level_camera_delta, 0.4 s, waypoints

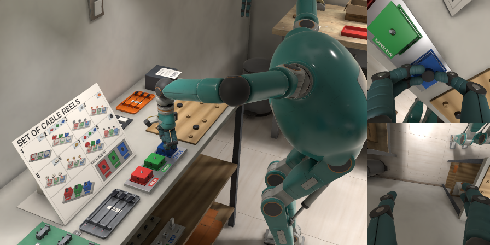R 309 784 2312, 0 100 0, -25 0 -97, 126, tips 0 -75 146, 12 74 147, -12 74 147. L -61 1019 1487, -1 100 0, -40 0 91, 17, tips 0 18 129, 12 -15 130, -12 -17 130. Base. Camera 1058, 0 53 85, 100 0 0

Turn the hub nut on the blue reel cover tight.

R500500500 L502501501500597500486t500496499i500503499m500503499 B500500500
